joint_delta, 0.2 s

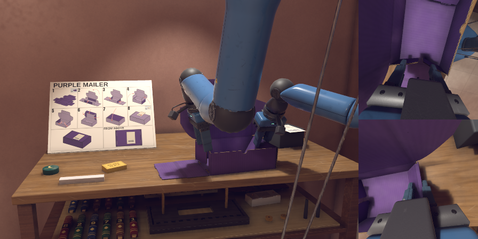R joints -23 -2 103 -11 -75 27, 501 -83 69, 47 -1 -88, -6 -100 -2, 23. L joints -4 11 94 13 -101 -87, 505 135 81, 3 -22 -97, -100 6 -5, 62. Torso joints 831. Base. Camera -427 531 380, 93 -31 -21, -31 -95 0

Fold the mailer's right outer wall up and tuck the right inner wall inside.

R496511465489511505506 L500501489499506499500 B500500500
